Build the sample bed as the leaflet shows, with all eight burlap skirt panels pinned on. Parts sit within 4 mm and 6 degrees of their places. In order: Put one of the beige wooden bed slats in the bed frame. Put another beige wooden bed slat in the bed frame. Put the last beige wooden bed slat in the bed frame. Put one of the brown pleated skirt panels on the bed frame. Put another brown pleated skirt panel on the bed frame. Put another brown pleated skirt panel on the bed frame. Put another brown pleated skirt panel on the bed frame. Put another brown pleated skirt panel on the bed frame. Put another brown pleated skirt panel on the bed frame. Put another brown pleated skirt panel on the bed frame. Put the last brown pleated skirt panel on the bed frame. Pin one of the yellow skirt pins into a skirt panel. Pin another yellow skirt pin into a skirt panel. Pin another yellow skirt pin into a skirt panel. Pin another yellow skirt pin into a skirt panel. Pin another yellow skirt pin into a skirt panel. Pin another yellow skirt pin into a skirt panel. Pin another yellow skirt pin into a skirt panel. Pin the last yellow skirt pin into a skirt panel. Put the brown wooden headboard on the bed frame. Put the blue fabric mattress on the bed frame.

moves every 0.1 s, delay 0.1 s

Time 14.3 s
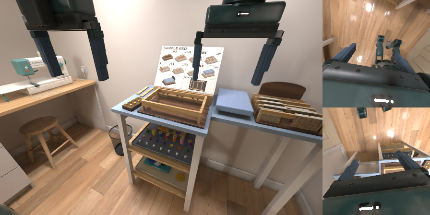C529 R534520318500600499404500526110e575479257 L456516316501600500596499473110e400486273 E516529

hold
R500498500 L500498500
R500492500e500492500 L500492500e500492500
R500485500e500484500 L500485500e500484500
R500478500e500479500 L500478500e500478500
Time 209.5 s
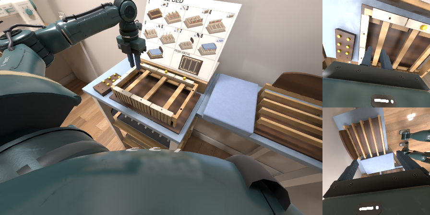C552 R623531310500600500448500414110e605488238 L468585378500600500584500446024e410541330 E531552

L449501495
L452504495
L458510496
L465517496
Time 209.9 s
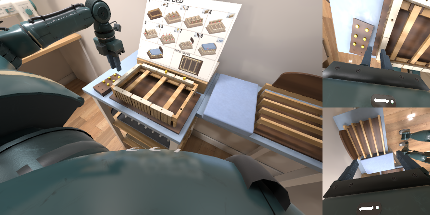C551 R623531310500600500448500414110e605488238 L447586376500600500584500446024e397538319 E531552

L473525497
L480530498
L488531499
L494527500
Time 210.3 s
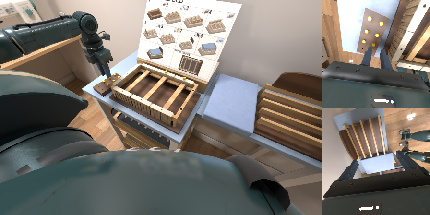C551 R623531310500600500448500414110e605488238 L435595374501600499584499446024e392536313 E531552

L498517500
hold
hold
hold
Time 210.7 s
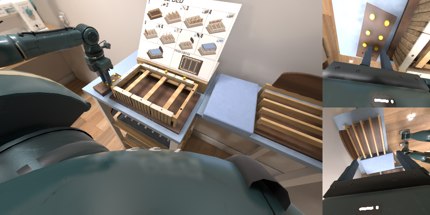C552 R623531310500600500448500414110e605487238 L433603374500600499585499447024e391537312 E531552

hold
hold
L501499500
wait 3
L500506500
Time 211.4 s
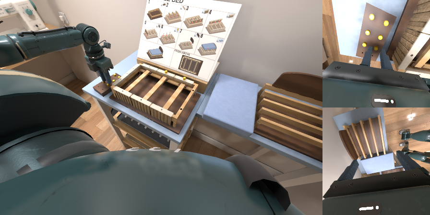C551 R623531310500600500448500414110e605487238 L433603374500600499585499447024e391537312 E531552

L500512500
L500514500
L500512500501500500500
L500508500
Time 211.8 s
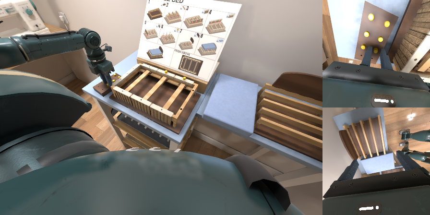C552 R623531310500600500448500414110e605488238 L433607374500600500584499446024e392537313 E531552

hold
L500500500
hold
L499500500500500500476
hold
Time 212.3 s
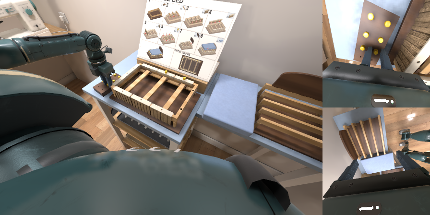C551 R623531310500600500448500414110e605487238 L433608374500600500584500446024e392538313 E531552

L500500500
hold
hold
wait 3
L500488500
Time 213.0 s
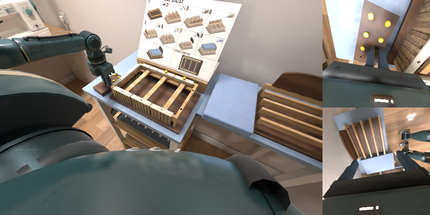C551 R623531310500600500448500414110e605488238 L433609374500600500584500446010e392538313 E531552

L500474500
L502463500
L504460501
L509462504
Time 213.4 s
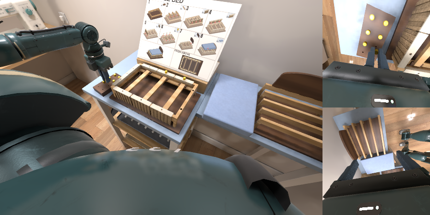C551 R623531310500600500448500414110e605487238 L434599374500600500584500446010e391536312 E531552

L514467506
L521474508
L527480510e517502521
L534487513e522502524
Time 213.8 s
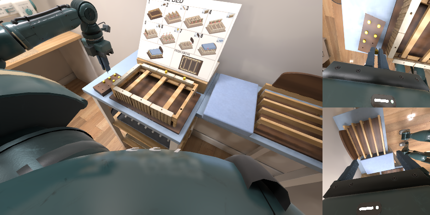C551 R623531310500600500448500414110e605488238 L439585377500600500584500446010e394537316 E531552

L539492515e527503526
L544497517e532504528
L548500518
L550501519
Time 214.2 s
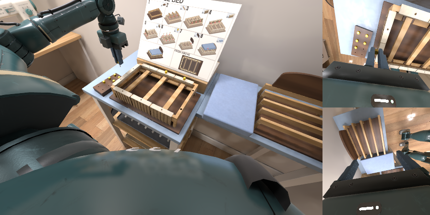C551 R623531310500600500448500414110e605487238 L455581383500600500584500446010e405538327 E531552

L550502519500500499500
L549503518
L545506517500500500500
L532512512
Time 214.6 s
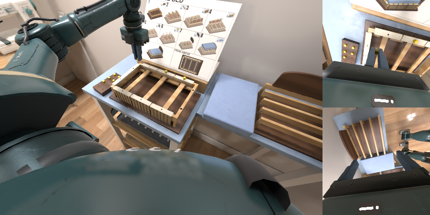C552 R623531310500600500448500414110e605487238 L476581391500600500584500446010e423539337 E531552

L519517507
L507513503
hold
hold
